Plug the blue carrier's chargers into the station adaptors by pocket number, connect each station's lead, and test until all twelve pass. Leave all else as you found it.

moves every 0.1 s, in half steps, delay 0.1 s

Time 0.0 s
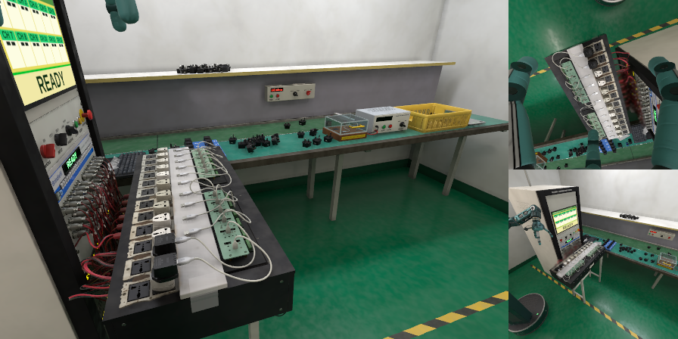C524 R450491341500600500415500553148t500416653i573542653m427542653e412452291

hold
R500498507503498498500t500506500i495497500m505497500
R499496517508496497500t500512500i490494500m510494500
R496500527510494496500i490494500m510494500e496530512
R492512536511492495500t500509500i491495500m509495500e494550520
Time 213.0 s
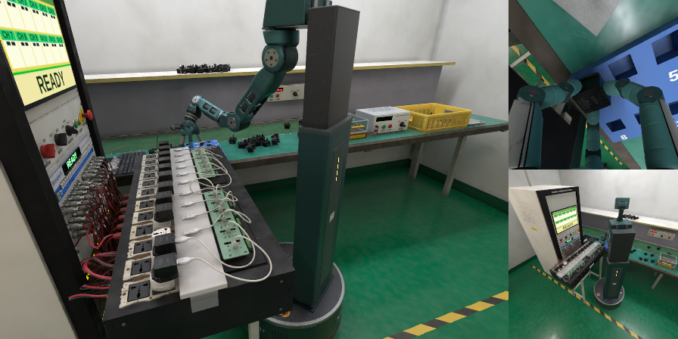C524 R418618573502600493567504574035t500474652i520511650m476514652e480575550

R497440495510494508500t500521491i480489490m525485487
R491430487519488519500
R487420473535480532500
R482412461550470544500t500524489i476486486m529483483
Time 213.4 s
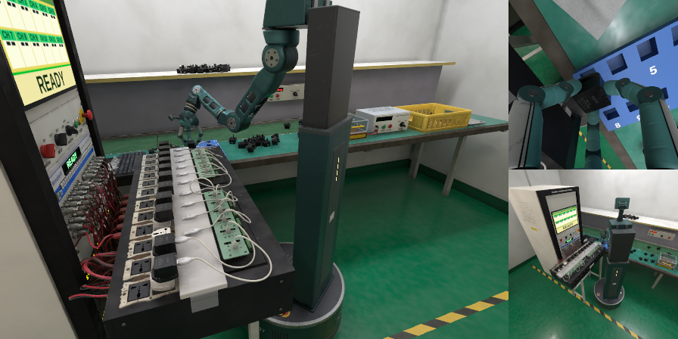C524 R416603571488599508561501580035t500474652i520512651m475514652e481578546

R475406450560460549500t500527487i473485483m532481480
R468406439564454552500t500529485i470483480m535480477
R463408427566448548500
R459416417566444541500
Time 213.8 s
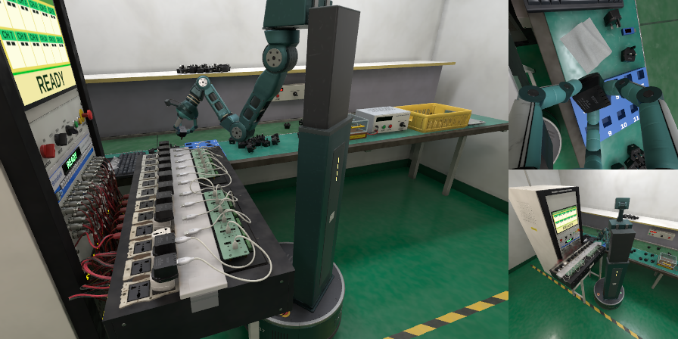C524 R409583559447576538535478591035t500474652i520511651m476514652e486584534

R459430405565440532500
R463450393566438525500
R468470383566436517500
R475486376564436514500
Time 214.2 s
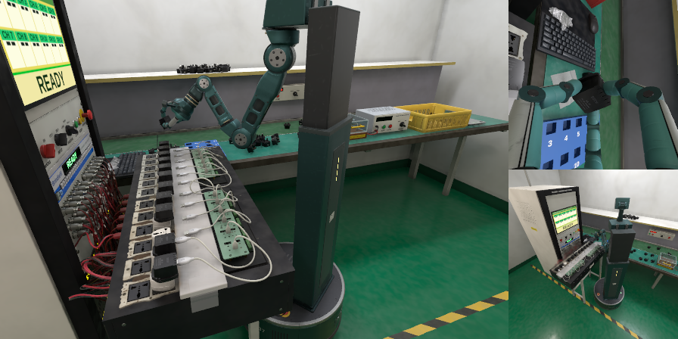C524 R400570537417543536503439580035t500474652i520511651m476514652e488587523

R485496377560438512500
R494500387553442509500
R499500408542454506500
R501500438528470503500
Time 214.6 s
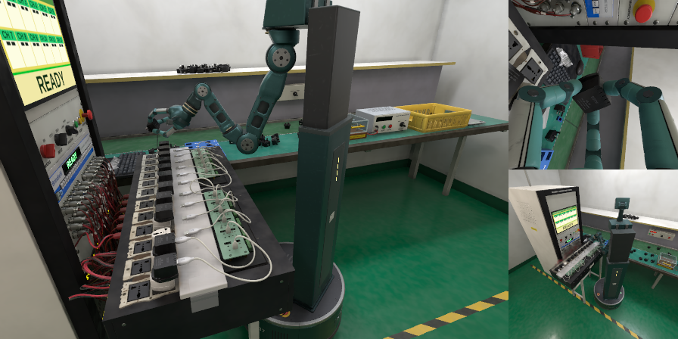C524 R398570513405527513482414547035t500474652i520511651m476514652e492589515

R499500465515482502500t500529484i471484481m534479477
Rt500524488i477487487m529483483
R501500497t500521490i481489490m525484486
Rm525484486
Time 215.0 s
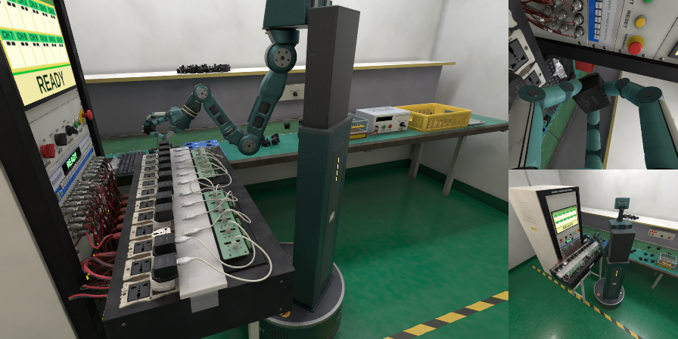C524 R398570508404526507479410539035t500474652i520512651m475514652e492589514

R500500500500500500500m525484486
R500500500 B500500496
B500500484
B500500466
R500500504 B500500449
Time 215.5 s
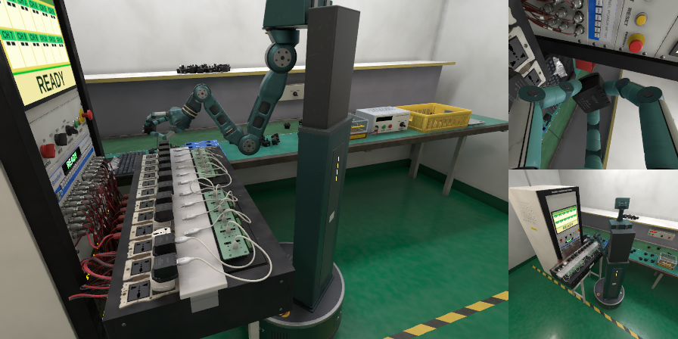C524 R398570512404526510480410540035t500474652i520512651m475514652e492589516

B500500438
B500500433
R501498502 B500500432
B500500437
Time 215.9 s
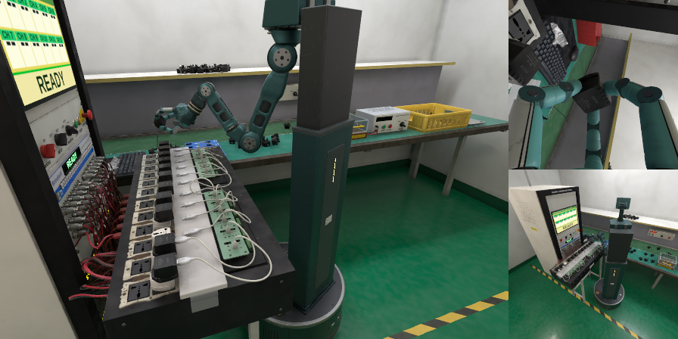C524 R402570538407526527488410543035t500474652i520512651m475514652e496589525

B500500447
B500500463
R499500498m525484486 B500500480
R498500497m525484486 B496500495
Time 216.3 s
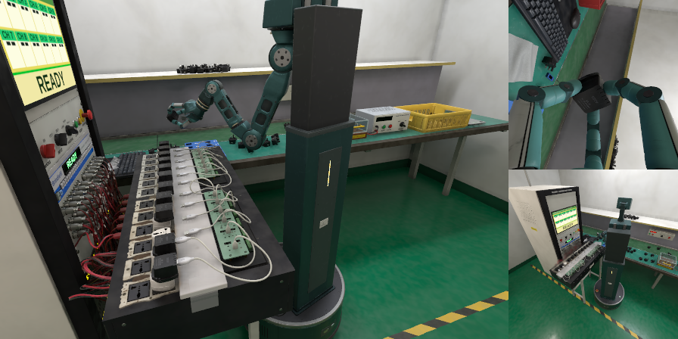C524 R408569557412526540494410544035t500474652i520512651m475514652e498589530

R500500496m525484486 B486500502
Rm525484486 B473500505
R505496492m525484486 B460500506
Rm525484485 B450500507
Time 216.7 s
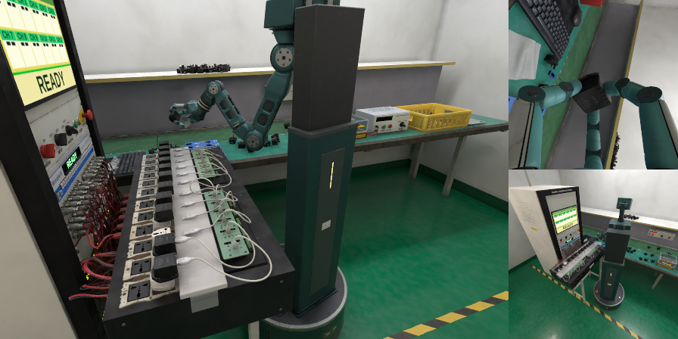C524 R411570551412526540493411544035t500474652i520512651m475514652e504589521

Rm525484485 B442500507
Rm525484485 B437499508
Rm525484485 B436499509
Rm525484486 B439499507
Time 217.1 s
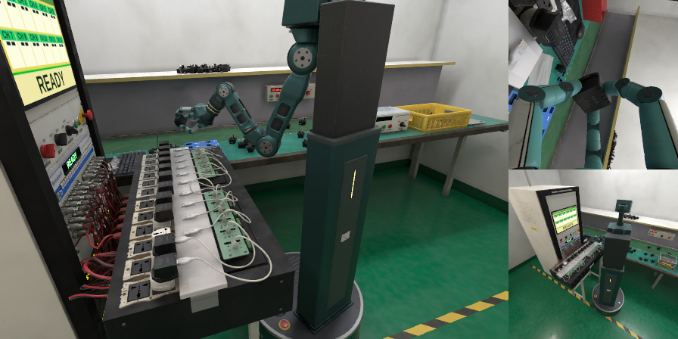C524 R425569526411526538492410544035t500474652i520512651m475514652e518589499

Rm525484485 B443500505
Rm525484485 B451500505
Rm525484485 B461500505
Rm525484485 B474500504
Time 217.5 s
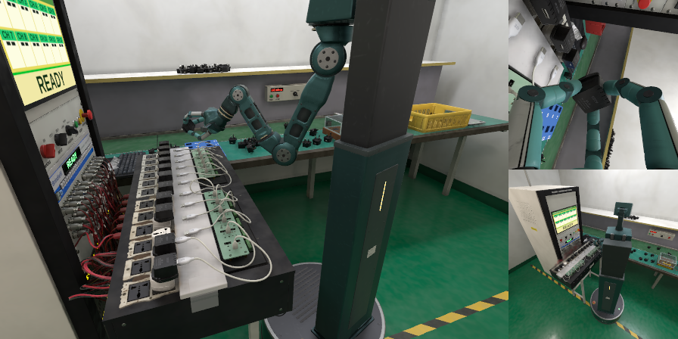C524 R438569505410526536492410543035t500474652i520512651m475514652e530589481

Rm525484485 B488500501
Rm525484485
Rm525484485
Ri481490490m525484485
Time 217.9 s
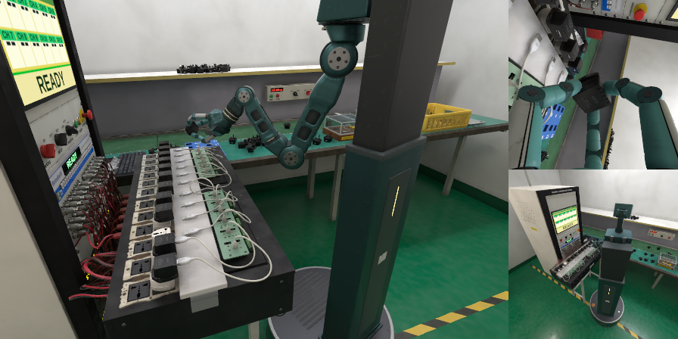C524 R440569501410526536492410544035t500474652i520512651m475514652e532589478

Rm525483485
Rm525483485
Rm525483485
Rm525483485
